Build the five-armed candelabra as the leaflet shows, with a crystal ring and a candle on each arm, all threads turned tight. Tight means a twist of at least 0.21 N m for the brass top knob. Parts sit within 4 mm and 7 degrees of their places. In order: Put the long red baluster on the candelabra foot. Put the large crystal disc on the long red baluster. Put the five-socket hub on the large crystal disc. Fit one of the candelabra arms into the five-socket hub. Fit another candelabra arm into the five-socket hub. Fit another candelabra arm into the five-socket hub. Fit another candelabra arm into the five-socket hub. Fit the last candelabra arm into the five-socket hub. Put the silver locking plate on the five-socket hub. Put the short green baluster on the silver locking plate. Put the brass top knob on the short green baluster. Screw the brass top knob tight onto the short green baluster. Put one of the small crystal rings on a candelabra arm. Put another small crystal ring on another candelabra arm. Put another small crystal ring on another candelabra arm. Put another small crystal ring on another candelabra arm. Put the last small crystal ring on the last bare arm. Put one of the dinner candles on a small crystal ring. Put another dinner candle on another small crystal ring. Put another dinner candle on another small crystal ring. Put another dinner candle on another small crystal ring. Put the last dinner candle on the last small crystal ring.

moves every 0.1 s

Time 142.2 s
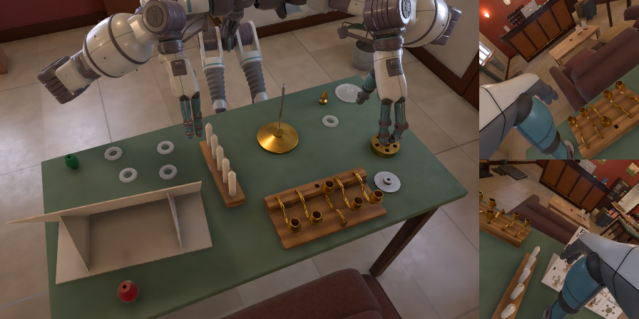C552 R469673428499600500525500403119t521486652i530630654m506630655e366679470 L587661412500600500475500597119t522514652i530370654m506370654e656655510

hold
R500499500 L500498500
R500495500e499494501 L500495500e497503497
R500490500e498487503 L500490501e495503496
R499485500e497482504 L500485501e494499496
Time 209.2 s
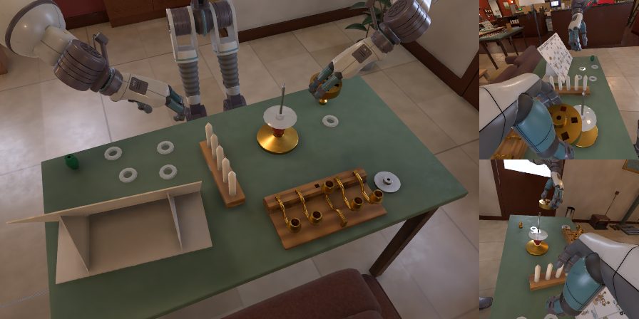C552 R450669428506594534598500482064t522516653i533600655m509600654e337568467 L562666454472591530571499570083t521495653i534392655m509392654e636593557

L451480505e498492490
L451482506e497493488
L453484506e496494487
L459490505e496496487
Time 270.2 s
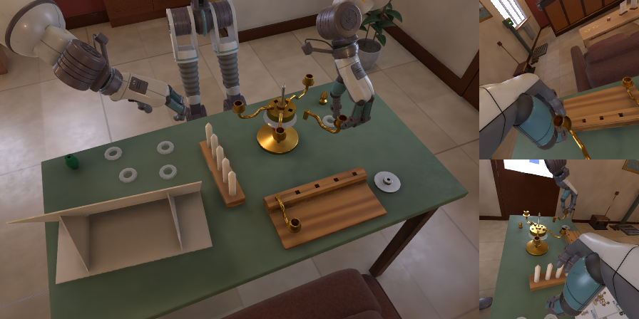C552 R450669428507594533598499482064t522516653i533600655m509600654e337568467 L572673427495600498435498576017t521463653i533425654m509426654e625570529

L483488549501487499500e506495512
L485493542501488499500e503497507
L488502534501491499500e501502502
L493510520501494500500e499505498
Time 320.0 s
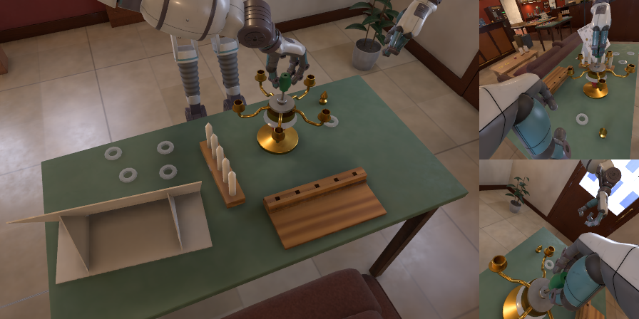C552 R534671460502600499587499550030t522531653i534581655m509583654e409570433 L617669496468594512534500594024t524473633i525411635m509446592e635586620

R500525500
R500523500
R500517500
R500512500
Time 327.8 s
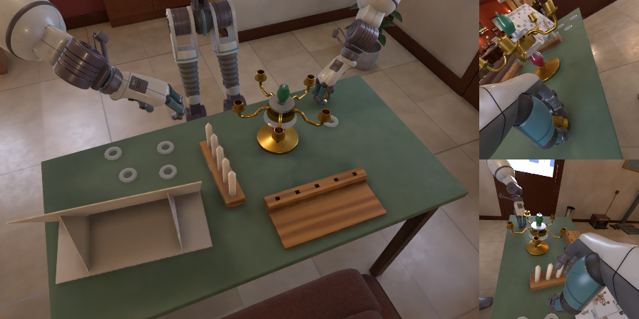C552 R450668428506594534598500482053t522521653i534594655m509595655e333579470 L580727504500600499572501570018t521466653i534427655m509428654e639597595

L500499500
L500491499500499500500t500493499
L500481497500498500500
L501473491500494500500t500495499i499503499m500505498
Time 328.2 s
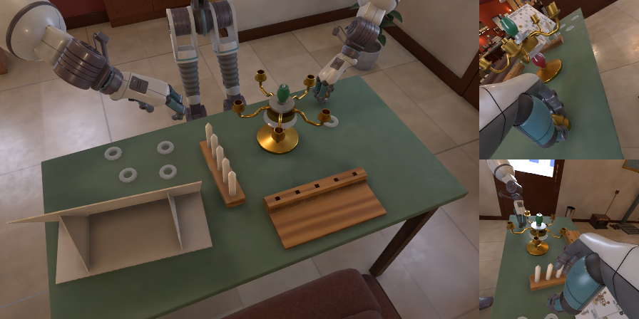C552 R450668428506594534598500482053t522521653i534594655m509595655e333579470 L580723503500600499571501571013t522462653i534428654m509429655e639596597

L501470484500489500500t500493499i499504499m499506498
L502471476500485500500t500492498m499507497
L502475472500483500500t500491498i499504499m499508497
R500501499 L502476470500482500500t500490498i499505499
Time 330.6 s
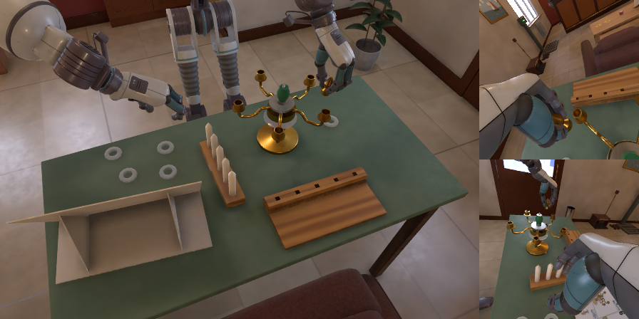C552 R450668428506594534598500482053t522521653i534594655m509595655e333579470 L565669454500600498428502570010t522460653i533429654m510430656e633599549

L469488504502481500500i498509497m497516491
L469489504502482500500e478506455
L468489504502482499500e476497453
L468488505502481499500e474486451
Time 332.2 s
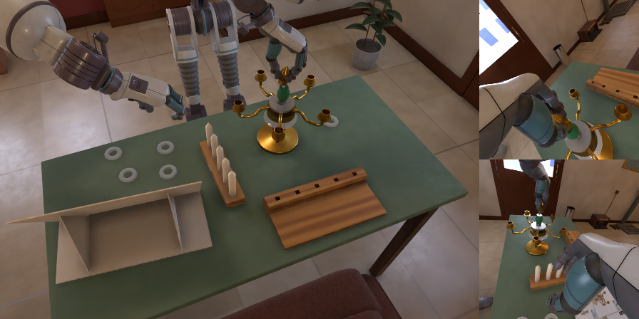C552 R450668428506594534598500482053t522521653i534594655m509595655e333579470 L535662458501600500400501510009t522460653i533429654m509431655e607581503

hold
hold
L500500501
Li498508497m498517490
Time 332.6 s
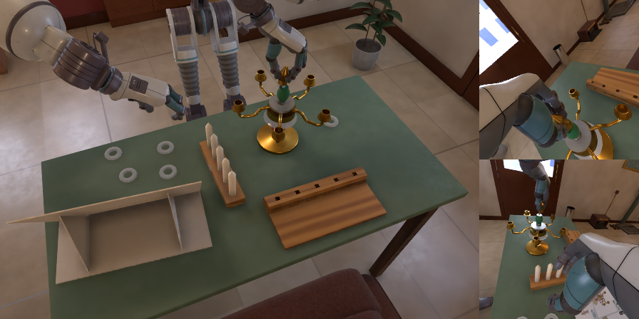C552 R450669428506594534598500482053t522521653i534594655m509595655e333579470 L534663458501600500400501510009t522460653i534430654m510431655e607581503

hold
hold
L500500500501500499500e496494497
L500500500502500498500e493489494
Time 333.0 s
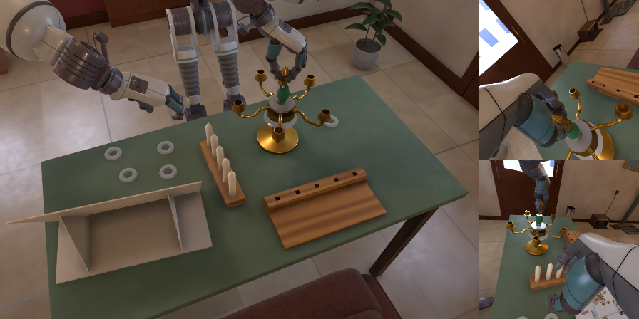C552 R450668428506594534598500482053t522521653i534594655m509595655e333579470 L535663458502600501400501510009t522460653i534430654m510431655e607581503

L500500500503500497500e491486493
L500501501503500497500e491487492
Re501497499 L500500501502500497500e491486493
L500501501503499497500e491488493
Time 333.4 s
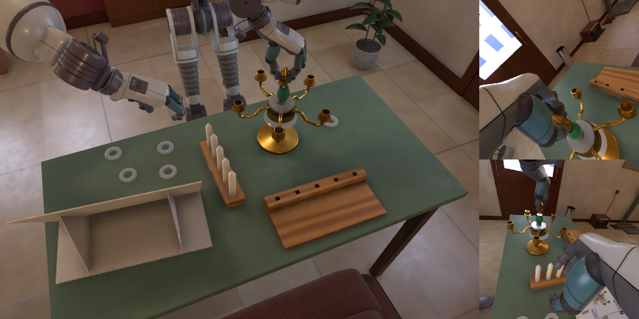C552 R450669428506594534598500482053t522521653i534594655m509595655e333579470 L535663459506600505401505510009t522460653i534430654m510431655e603575500

L501500500503499497500e490486493
L501501500503500498500e491487494
L500503501502500498500e492489494
L500502500501500498500m497518489e492488494
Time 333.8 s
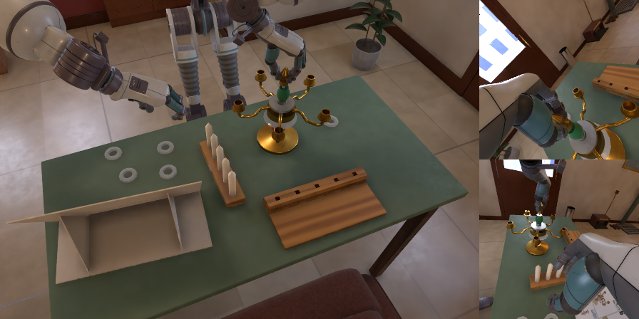C552 R450669428506594534598500482053t522521653i534594655m509595655e333578469 L535664459509599508401508509009t522460653i534430654m510431655e599570497

L500504500501500499500e492489495
L500505500e494492496
Li498511497m502508495e496494498
L501502501
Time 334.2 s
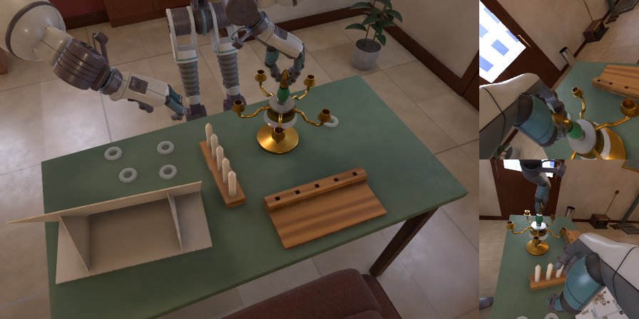C552 R450669428506594534598500482053t522521653i534594655m509595655e333579470 L535666459509599509401509509005t522459653i534428655m507439651e597567495

hold
hold
Lt498480493i497512495m499506496
L501500501499500500500t499476492i496514494m499507496
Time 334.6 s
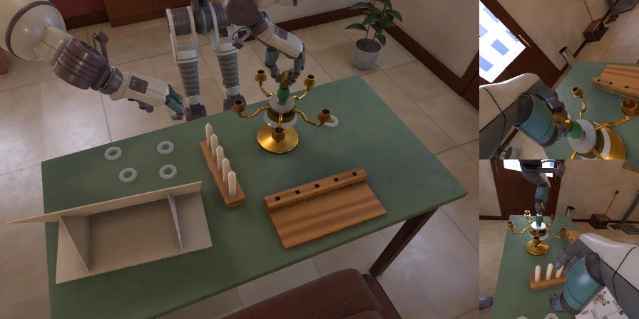C552 R450669428506594534598500482053t522521653i534594655m509595655e333578470 L535666459509599509401508509005t523459653i535428655m509439650e597567496

L501502503494500502500t499471488i496517492m498510494
L502503505489502504500t500470488
L503502505491513503500i496518492
L504500503496524501500i496518493m502504497e514489516
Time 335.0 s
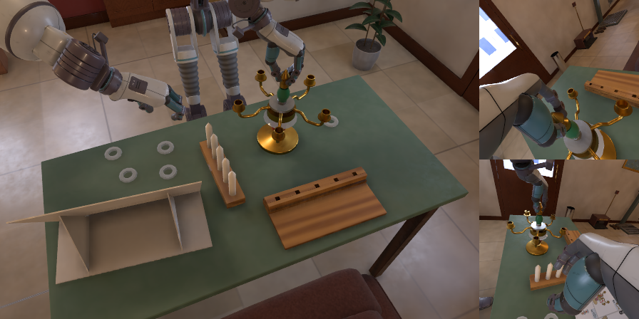C552 R450669428506594534598500482053t522521653i534594655m509595655e333579470 L535667459506600497402506521000t520457652i534428654m505445648e601567499

L504500502499529500500e515485518
L504500502500530501500i496520492m502503498e518485522
L504500501500530501500e521488524
L505500500500530500500e522489526
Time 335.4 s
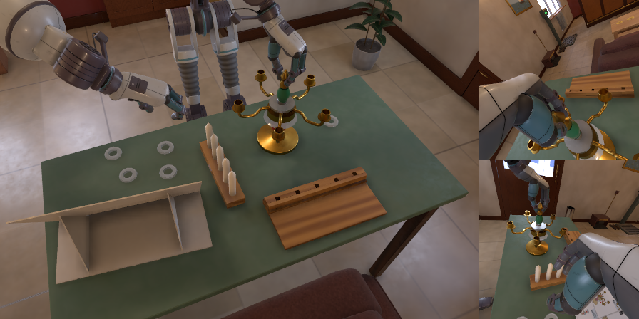C552 R450669428506594534598500482053t522521653i534594655m509595655e333578470 L536667460504600494420506560001t522456652i536428654m509442649e607561507

L504500499500530500500i495517493m499504498e524493530
L503500499501530500500e531507537
L503500499501530500500i494520492m499503498e536519543
L504500499500530500500i495522491e535520545
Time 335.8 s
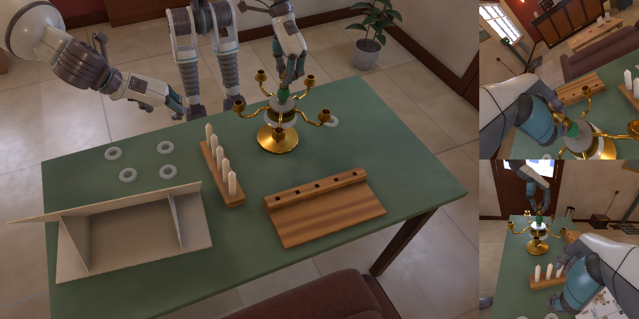C552 R450669428506594534598500482053t522521653i534594655m509595655e333578470 L536667460501600494452506588001t522456652i534426655m507443649e619563521

L504500498500531501500i496520492e532519547
L504500498500531500500e528516546
L504500498500530500500i494522491e522509541
L504500498500530501500e519509540
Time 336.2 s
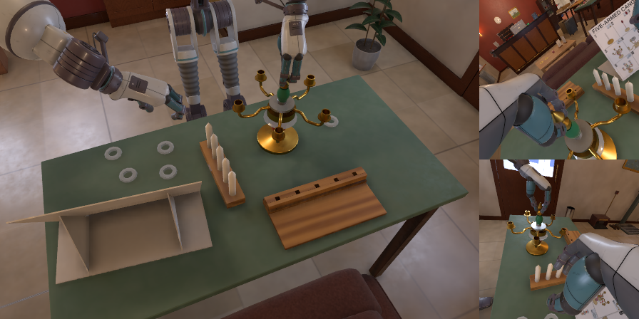C552 R450668428506594534598500482053t522521653i534594655m509595655e333578470 L536667459499600495494505600001t521456652i536427654m507442649e629569538

L503500498500530501500e515504534
L503499498500530501500e510501526
L503500498500530500500m500503499e506497519
L503500498500529500500e504497513
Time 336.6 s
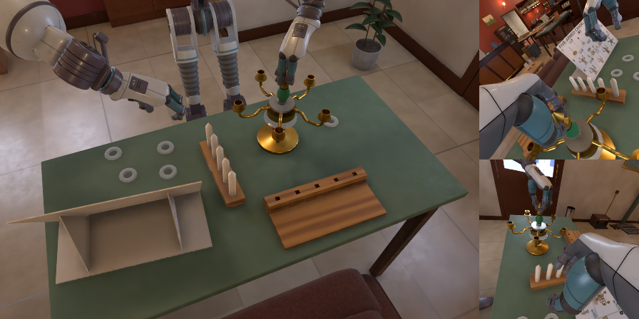C552 R450668428506594534598500482053t522521653i534594655m509595655e333578470 L536667459496600496537505593001t521455652i536427655m507442650e634570549

L502500497500527500500i494520492
L501500498500526500500i494521492
L501499497500524500500e487463484
L502499497500520500500e488471485
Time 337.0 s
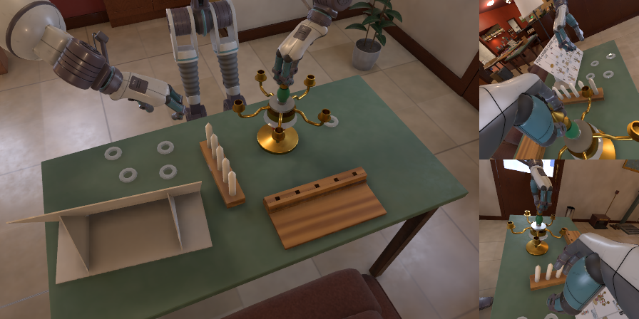C552 R450668428506594534598500482053t522521653i534594655m509595655e333578470 L536667458494600498567506574001t521455652i534426655m507442650e631560547

L502499497500517499500t502474490m501502499e495492492
L502499497500516498500e503516499
L502500497500519499500e507533502
L501500497500523499500
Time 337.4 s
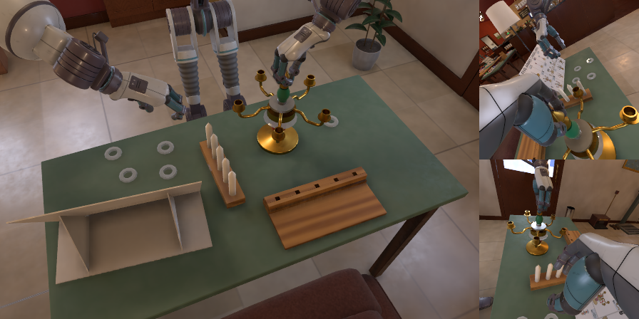C552 R450669428506594534598500482053t522521653i534594655m509595655e333578470 L536667458494600500584505554001t522455652i534425655m508441651e632565546

L501500497500526499500i496523491m500501499
L500500497500529499500
L500500498500530500500e493519481
L499500498500530500500
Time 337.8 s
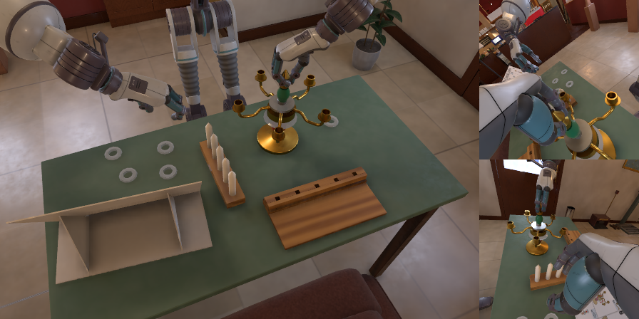C552 R450668428506594534598500482053t522521653i534594655m509595655e333578470 L536667457494600502599506516001t521454652i536426655m508440651e631576541

L499500499499530499500t502476490i493524490
L499500499499531499500i493525489e486507471
L499500499500531499500i494524490
L499500500500530499500
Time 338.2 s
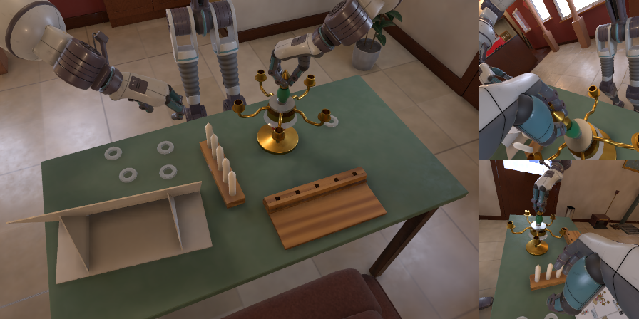C552 R450669428506594534598500482053t522521653i534594655m509595655e333578470 L535667457495600504596506473001t521455652i537426655m508440651e626580530

L499500500500530499500e482501470
L499500501500530499500t502475490i492526488m500502500
L499500501500530499500
L499500501500530499500t503475490i496524490m500500501e480498472
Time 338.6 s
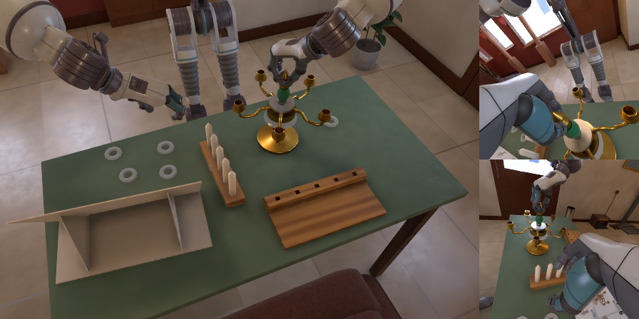C552 R450669428506594534598500482053t522521653i534594655m509595655e333578469 L535667457497600506576506435002t522456652i527424655m508443650e619582518

L499500501499530499500t502474489i502524491m501498501
L499500501499530499500e480496476
L500500502500530499500i496526489
L500500503500530499500i496525490e479492478
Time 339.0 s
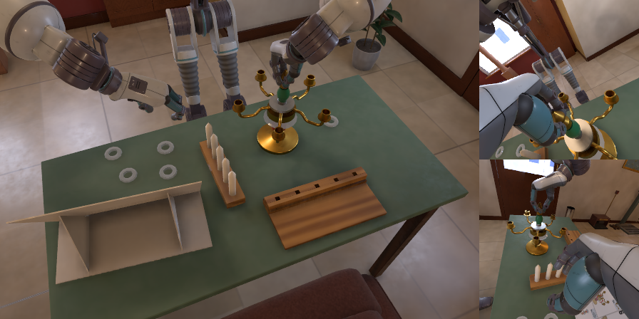C552 R450669428506594534598500482053t522521653i534594655m509595655e333578470 L534667457500600507541506409002t521456652i533426655m508441651e610581507

L501500503499530499500e479486479
L501500503499530499500
L501500503500530499500e483491484
L502500503500530499500m500498501
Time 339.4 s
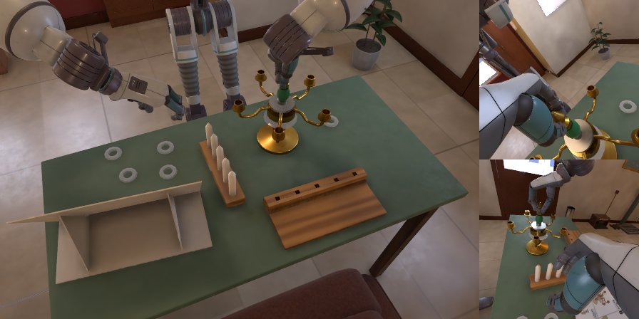C552 R450669428506594534598500482053t522521653i534594655m509595655e333578469 L534667458502600507498507400002t521456652i533426655m508441651e603577499

L502500502499523499500
L502500501499511499500
L502500501
hold
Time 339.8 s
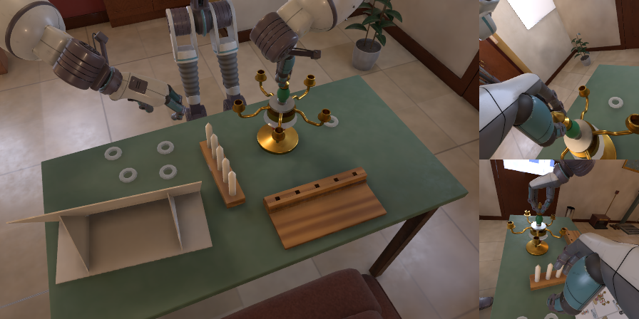C552 R450669428506594534598500482053t522521653i534594655m509595655e333578470 L534667458504600506483506402002t520456652i533426655m508441651e600576497

L502500501499500500500
Lt501486496i498513496m500499501
Lt500501500i500501500m500501500
Li500499500m500499500
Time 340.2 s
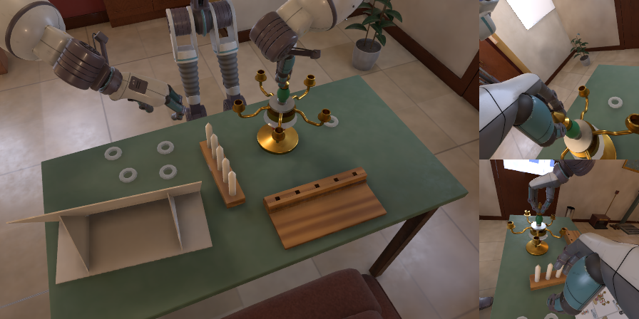C552 R450669428506594534598500482053t522521653i534594655m509595655e333578470 L534667458504600506482506402004t520458652i533425655m508441651e600576497

hold
L502501500t500500499i500499500m500497500
Li500499500
Lt501504500i499495500m500492501
Lt502509501i500491499m501483502
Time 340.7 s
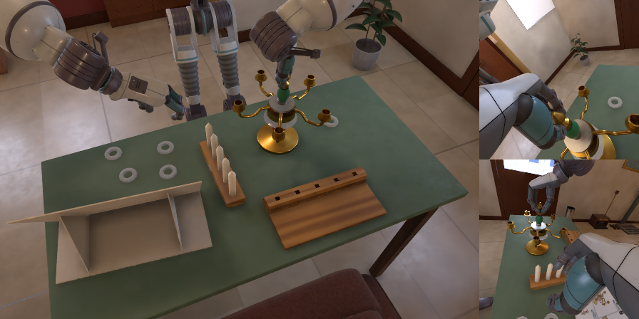C552 R450669428506594534598500482053t522521653i534594655m509595655e333578470 L534667458504600505482506402011t520461652i533421655m508437650e600576497

Lt502514501i500487499m501473503
Lt501510501i501491500m501473504
Lt500504500i501497500m501483502
Li500502500m500497501
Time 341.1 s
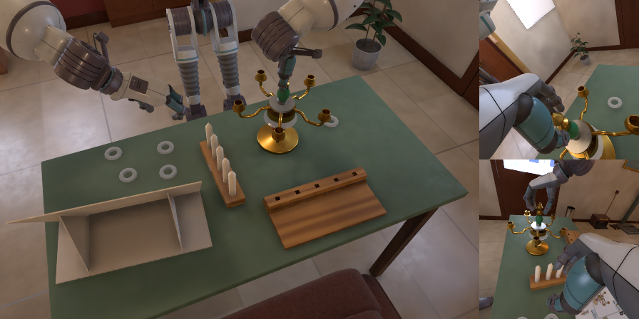C552 R450669428506594534598500482053t522521653i534594655m509595655e333578469 L534667458504600505482506402041t521471653i534411654m509409654e600576497

L500500500500493500500t500499500m500503501e502498503
L500500500500482500500m500504501
L501501500499473501500
L502503501499470501500m500501500e519506516
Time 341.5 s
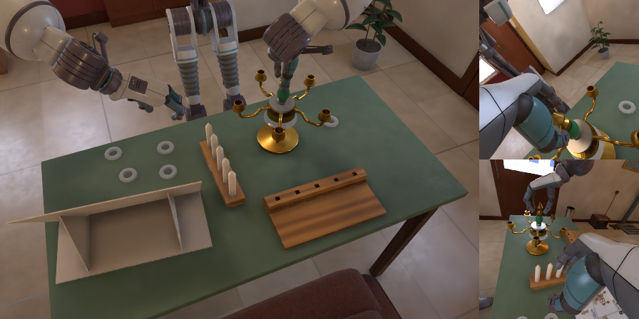C552 R450669428506594534598500482053t522521653i534594655m509595655e333578470 L534668459503600505510505401037t521471653i533413654m509413655e603577500

L503502500499470501500
L501500499499470501500e520502520
L500500500499470501500
L501500500499470501500e521502524
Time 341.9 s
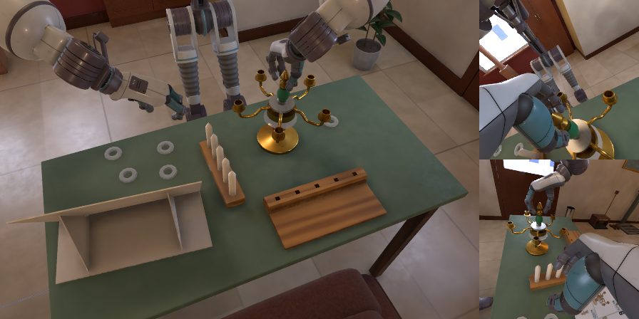C552 R450668428506594534598500482053t522521653i534594655m509595655e333578470 L535668458501600504551503414037t521471653i533413654m509413655e611578508

L502501501499469501500
L501501500499469501500e521501527
L501501500499470501500
L501500500499470500500
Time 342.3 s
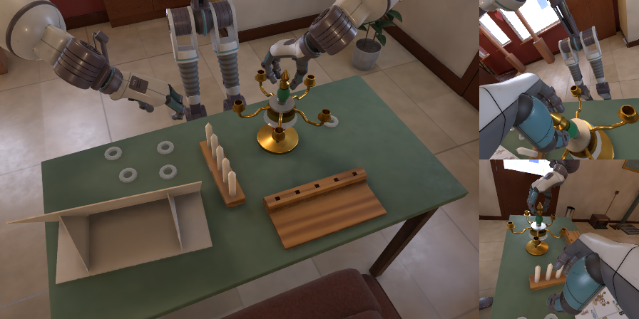C552 R450668428506594534598500482053t522521653i534594655m509595655e333578470 L535668458499600503582502443037t521471653i533413654m509413655e619578518

L501501501499470500500e520498529
L500501500498470501500
L500500500498470501500e517494529
L501501501499470500500
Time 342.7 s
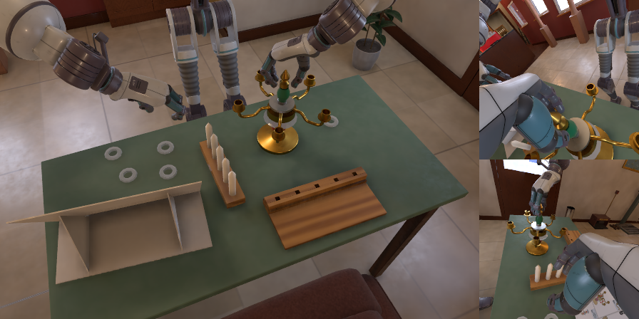C552 R450669428506594534598500482053t522521653i534594655m509595655e333578470 L535669458499600502599501483037t521471653i533413654m509413655e626577529

L501500501499470500500
L500501501499470500500e511488524
L500501500498470500500
L500500500498470500500e505477516
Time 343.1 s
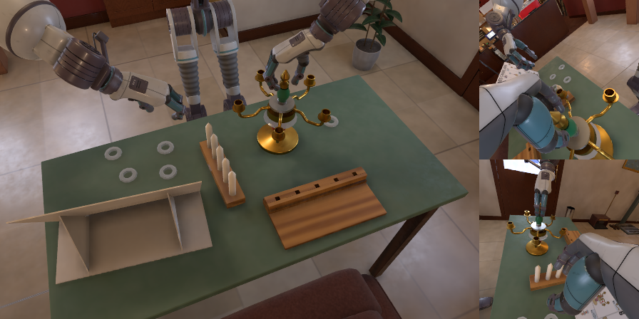C552 R450668428506594534598500482053t522521653i534594655m509595655e333578470 L535670458500600501596500527037t521471653i533413654m509413655e629572538

L500501501499472500500
L499500501499475500500
L499499500499478500500
L499500501500480500500e499488504
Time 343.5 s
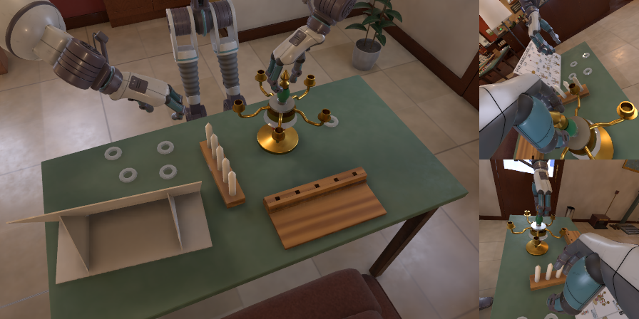C552 R450668428506594534598500482053t522521653i534594655m509595655e333578470 L535670458500600501581499559037t521471653i533413654m509413655e629561541

L500501501500480500500e507512511
L501501501499479500500e512531517
L501502501499476500500e513541518
L501500500499474500500
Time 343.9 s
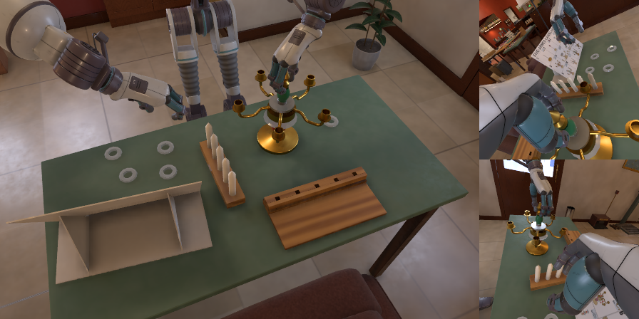C552 R450668428506594534598500482053t522521653i534594655m509595655e333578470 L536670459500600501558499582037t521471653i533413654m509413655e633570546

L501501500499471500500
L500501500499470500500
L499501500499470499500
L499501500500470499500e495515485
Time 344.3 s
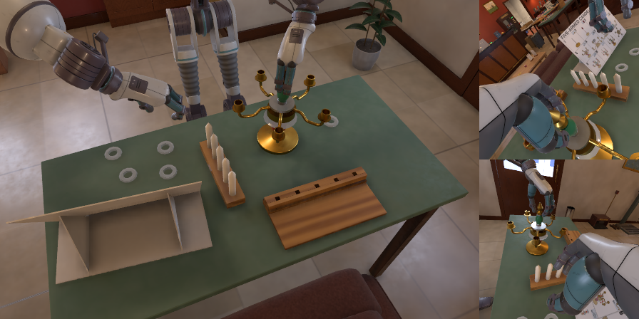C552 R450669428506594534598500482053t522521653i534594655m509595655e333578470 L536670459500600500518500598037t521471653i533413654m509413655e634581547

L500500500500470499500
L500500500500470499500
L499501501500470499500e488510472
L499501500500470499500
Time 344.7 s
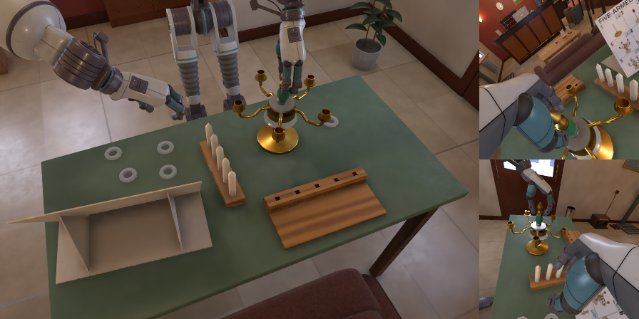C552 R450669428506594534598500482053t522521653i534594655m509595655e333578469 L536670458499600500475500597037t521471653i533413654m509413655e630586538

L499501500500470499500
L499501501501470499500e481508466
L500501501501471498500e478500463
L500500500501471498500e477500464
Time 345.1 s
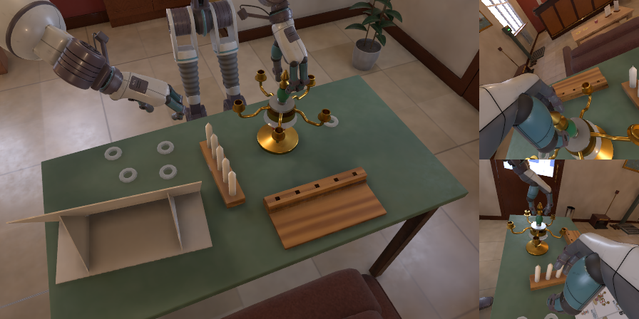C552 R450668428506594534598500482053t522521653i534594655m509595655e333578470 L536670458499600499437500578037t521471653i533413654m509413655e624589526

L499501501501470499500
L499501501502470499500e478512470
L499501501502470499500e477499469
L499501501502470499500e474481467
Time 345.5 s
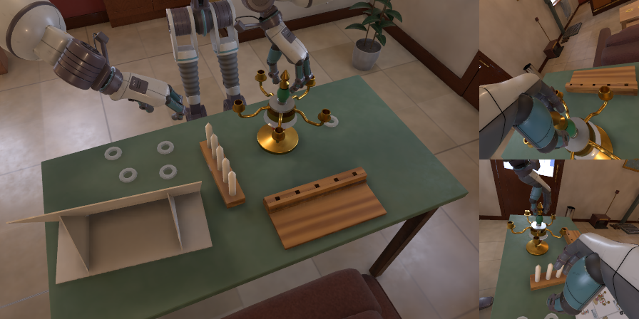C552 R450669428506594534598500482053t522521653i534594655m509595655e333579469 L536671458499600499410499543037t521471653i533413654m509413655e616591514

L499500500501470499500e473469468
L499500500502470499500e473465470
L499500501502479499500e479474479
L500499501502491499500
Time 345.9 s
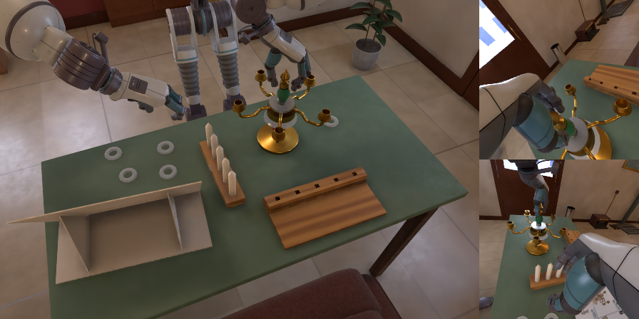C552 R450669428506594534598500482053t522521653i534594655m509595655e333578470 L535670458500600499401500510037t521471653i533413654m509413655e607580503

L501500501502498499500
L501500501
Lt500501500m500501500
Lt500497500i500503500m500504500
